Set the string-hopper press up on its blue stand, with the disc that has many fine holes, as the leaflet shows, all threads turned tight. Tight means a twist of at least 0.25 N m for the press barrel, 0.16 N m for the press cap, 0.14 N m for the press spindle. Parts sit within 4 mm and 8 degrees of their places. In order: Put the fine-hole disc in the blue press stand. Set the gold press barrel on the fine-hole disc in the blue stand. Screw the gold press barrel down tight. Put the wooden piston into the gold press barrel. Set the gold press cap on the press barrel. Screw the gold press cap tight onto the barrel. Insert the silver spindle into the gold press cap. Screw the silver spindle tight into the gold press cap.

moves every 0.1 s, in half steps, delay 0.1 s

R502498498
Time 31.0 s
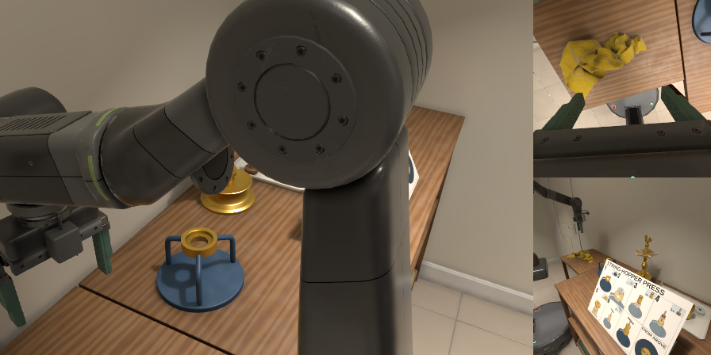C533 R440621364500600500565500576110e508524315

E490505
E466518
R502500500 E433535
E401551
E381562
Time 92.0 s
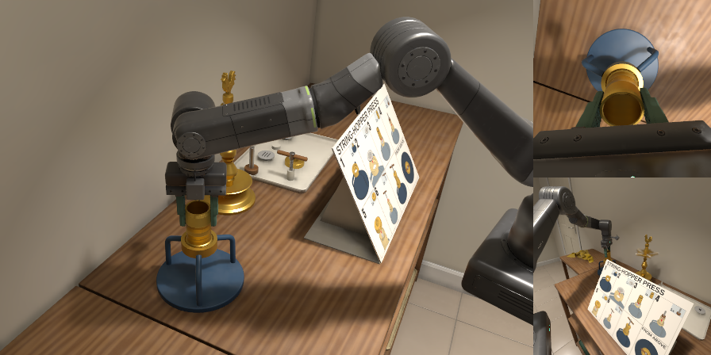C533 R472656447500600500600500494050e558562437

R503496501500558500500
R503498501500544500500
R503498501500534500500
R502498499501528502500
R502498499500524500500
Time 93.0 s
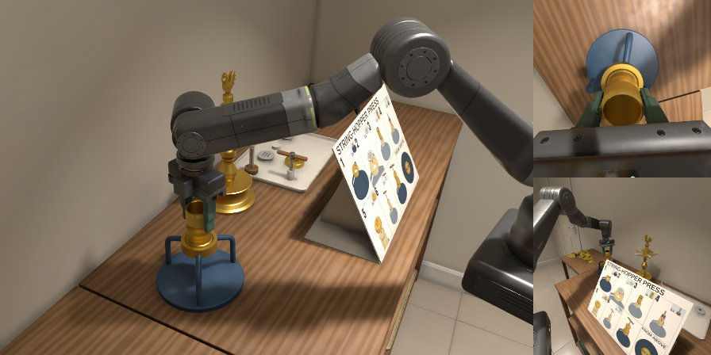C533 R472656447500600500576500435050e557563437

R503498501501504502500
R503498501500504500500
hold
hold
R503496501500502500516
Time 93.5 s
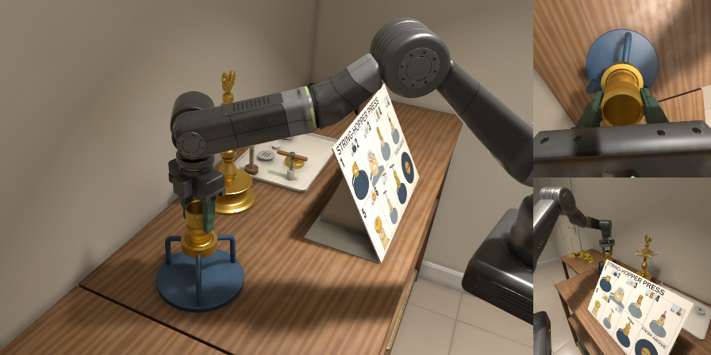C533 R472656447500600500574500433050e557563437

hold
hold
hold
hold
hold
R504500499
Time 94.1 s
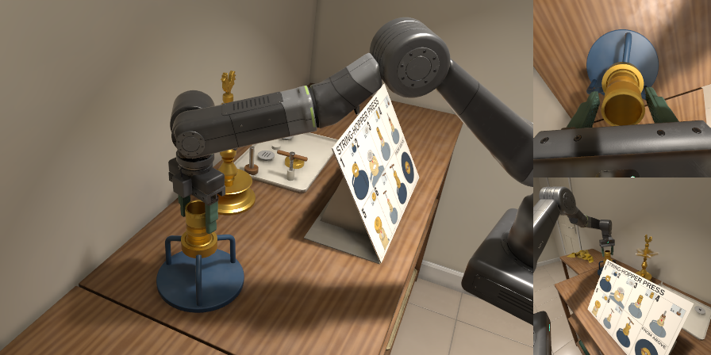C533 R472656448501600500574500432066e557563437

hold
hold
hold
R502478499
R504454500501498502500
R513426506500484500500
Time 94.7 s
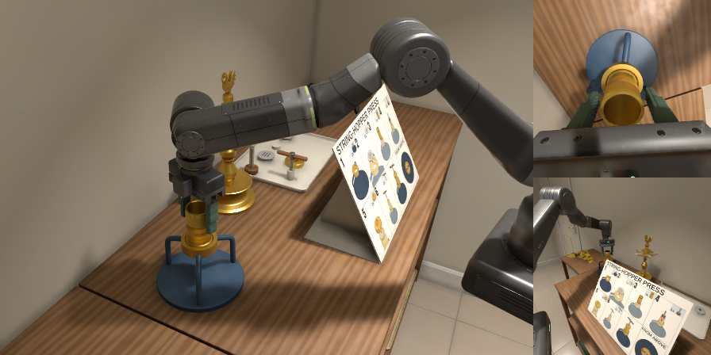C533 R472655447501600500574500432066e558562437

R525412514501468497500
R546418532504452499500
R568438551506438498500
R579460569506434498500
R578476578506434498500
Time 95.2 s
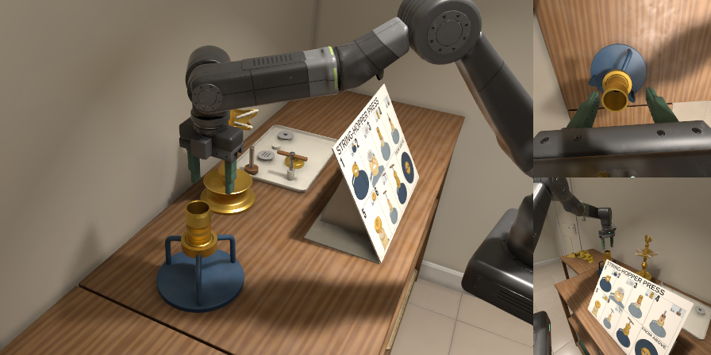C533 R481635454501600503593501462066e568548440

R572488584507432497500
R567496588508432499500
R562502592507432502500
R557504596507432502500
R550508599507434502500
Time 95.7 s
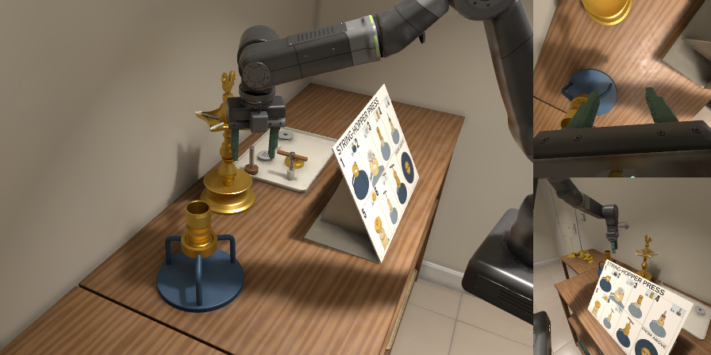C533 R499633477497600509597501525066e582535449

R543512599505434502500
R540514600505432502500
R535514600506432504500
R530518602505432507500
R523522602504432505500
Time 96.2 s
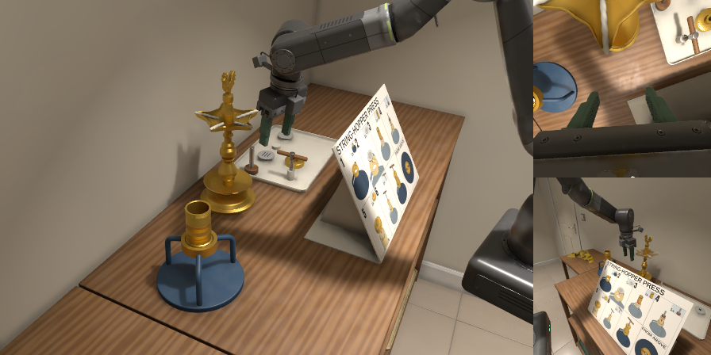C533 R511636505488599509563501578066e589532462

R517524603504432505500
R510526601503432507500
R505530600503432507500
R498534599502432506500
R486538595500432504500
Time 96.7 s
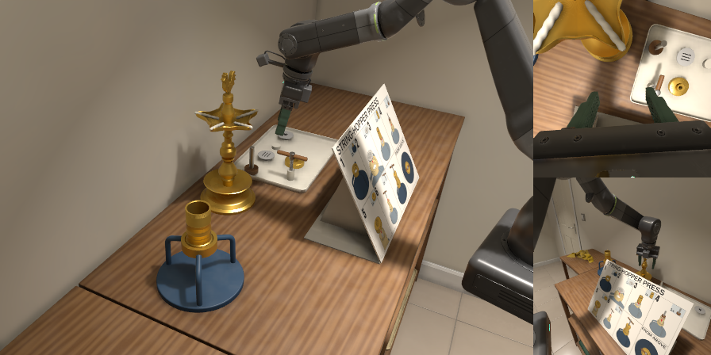C533 R514644533479598500504501600066e587539480

R476544590500432504500
R462554576501434504500
R452560561501434502500
R448564537501438502500
R449562517501446502500
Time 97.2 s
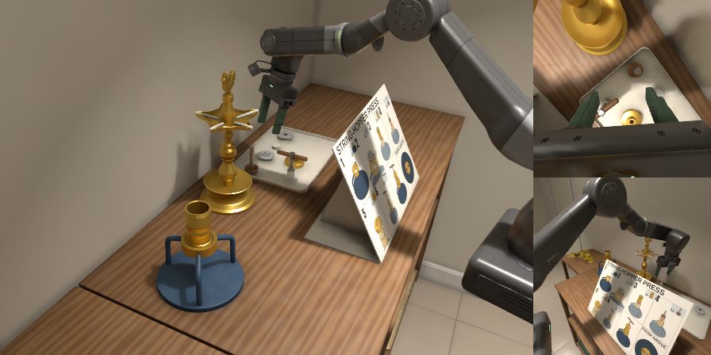C533 R506657556481597486444501583066e575564500

R462546501503458501500
R482532496503470501500
R494514496501484502500
hold
R502498499
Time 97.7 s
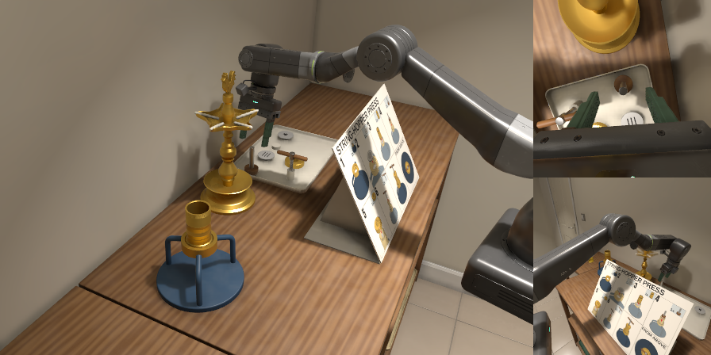C533 R497669557486597480418500558066e567584504

hold
hold
hold
R499498498
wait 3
R501508497500500500464
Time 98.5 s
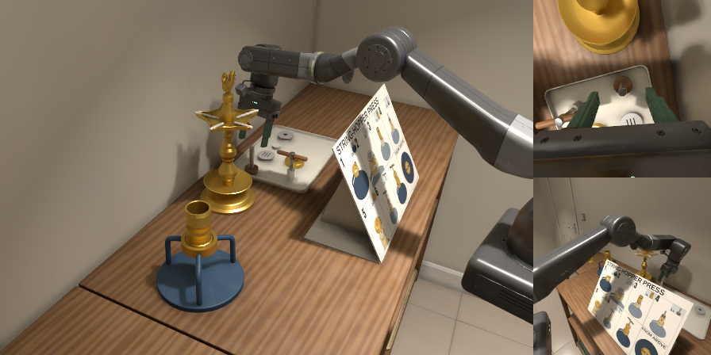C533 R497669557486597480418500558066e567584504

R499518496
R499526496
R501526497
R502520499
R502510499
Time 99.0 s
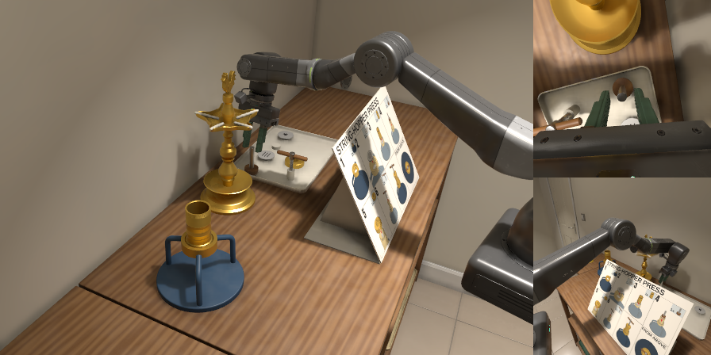C533 R496675557486597480418500558030e566587505

R502504499
hold
hold
hold
R501498497500500500477
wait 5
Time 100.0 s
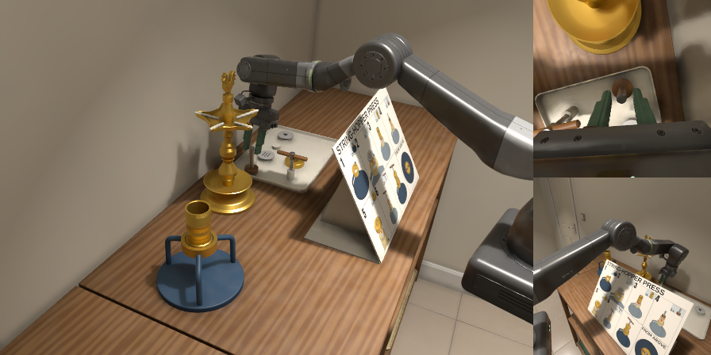C533 R496676557486597480418500558030e566588505

hold
hold
hold
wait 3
R504478499
R506456498
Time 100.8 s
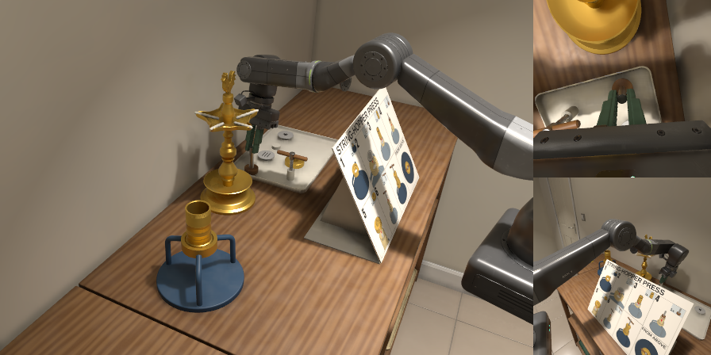C533 R496676557486597480418500558013e566588505

R514428493
R527410486
R540402475
R551410464
R555418452
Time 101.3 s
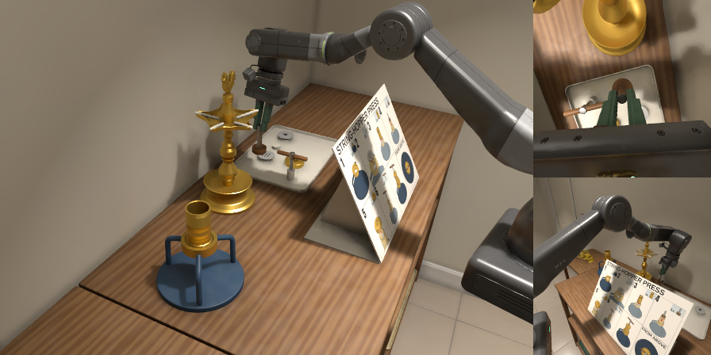C533 R503655553486597480419500558013e571571501

R555424441
R550432428
R543438420
R531446412
R522452404
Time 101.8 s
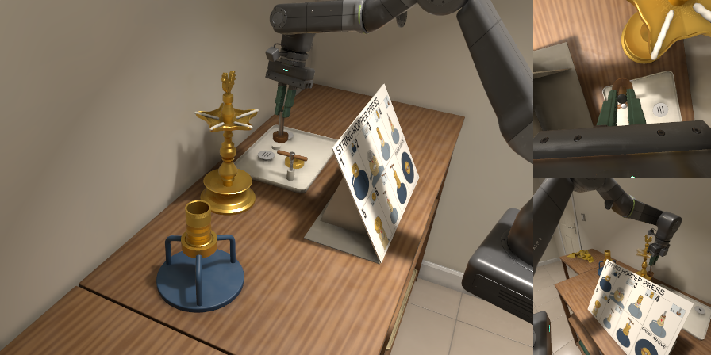C533 R516636535486597480419500558013e585544488

R509458398
R500462397
R489466397
R480470396
R470474398
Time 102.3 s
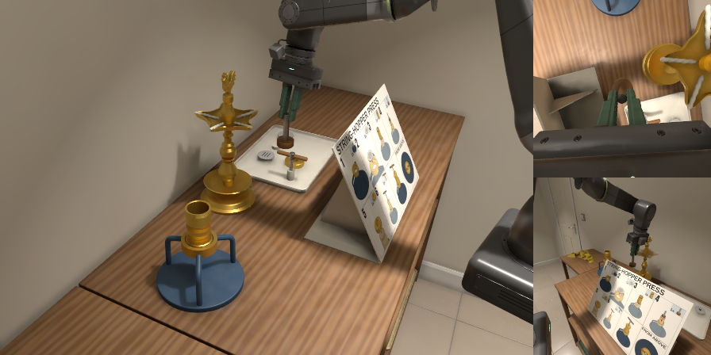C533 R516626507486597480418500558013e593531471

R465478400
R457482403
R452484405
R447486409
R442488413
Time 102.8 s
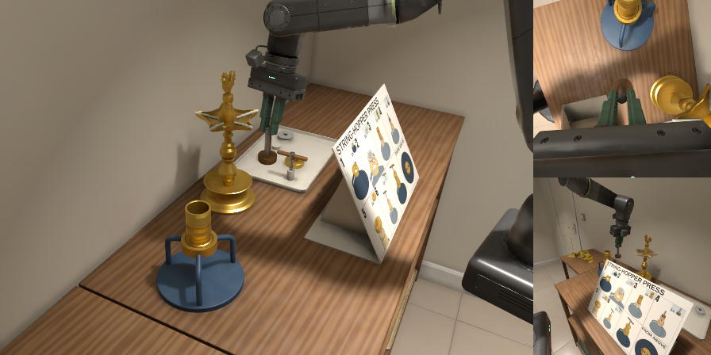C533 R504622480486597480418500558013e592529458

R436492415
R432494416
R428498422
R426500427
R429506437
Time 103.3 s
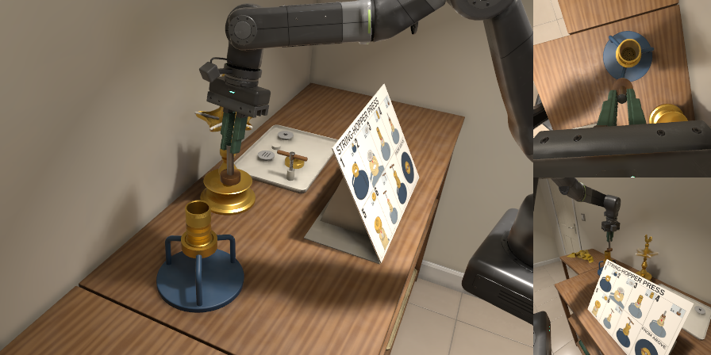C533 R484621457487597480418500558013e581536449

R438512448
R458516467
R476516481
R491510493
hold
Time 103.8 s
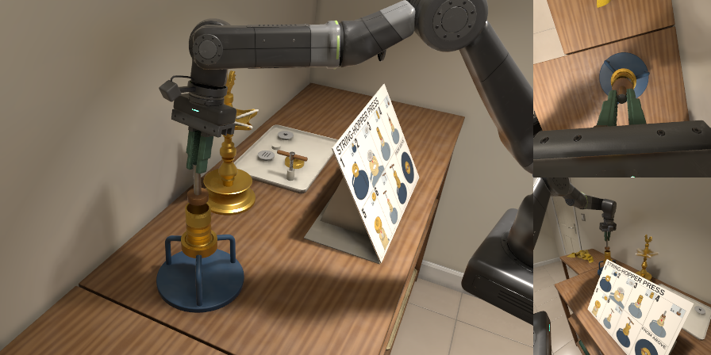C533 R471625447486597480418500558013e570546444

hold
R504496500
hold
hold
hold
R505496502
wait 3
